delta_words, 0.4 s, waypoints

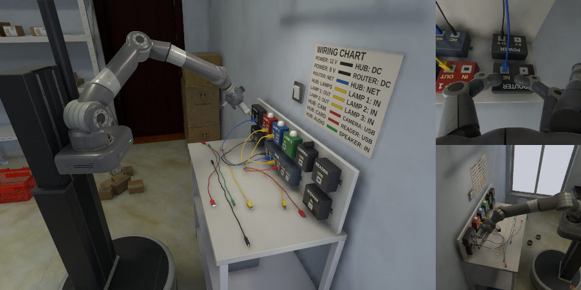R 162 451 1291, 57 80 22, -29 -5 96, 22, tips 0 -24 158, 30 124 158, 0 21 160, -30 123 158. Camera 671, 0 45 89, 100 1 0

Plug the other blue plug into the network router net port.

R left 5 up 8 near 2 cw 1 tipleft 5 open 1t500500500i500500500m500500500r500501499
